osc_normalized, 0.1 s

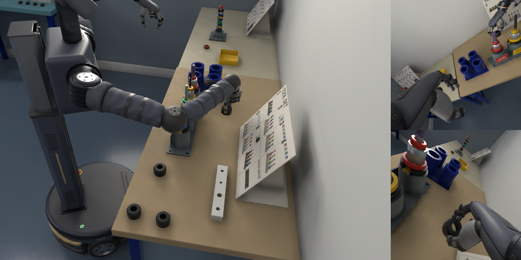R 663 -174 86, 0 0 -100, 55 83 0, 42, tips 15 17 124, 24 74 125, 6 75 125, -10 40 58, -21 40 53. L 420 300 302, 0 0 -100, -96 26 0, 46, tips 15 -16 124, 24 -77 125, 6 -78 125, -10 -40 66, -21 -39 59. Base. Camera 108 -1230 937, 28 71 -65, 95 -31 6

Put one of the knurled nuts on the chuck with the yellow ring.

[-0.038, 0.014, 0.075, 0.000, -0.002, 0.089, 0.43, 0.000, 0.000, 0.000, 0.000, 0.000, 0.000, 0.000, 0.000, 0.000, 0.000, 0.000, 0.000, 0.000, 0.000, 0.000, 0.000, 0.000, 0.000, 0.000, 0.000, 0.000, 0.03, 0.000, 0.000, 0.000, 0.000, 0.000, 0.000, 0.000, 0.000, 0.000, 0.000, 0.000, 0.000, 0.000, 0.000, 0.000, 0.000, 0.000, 0.000]
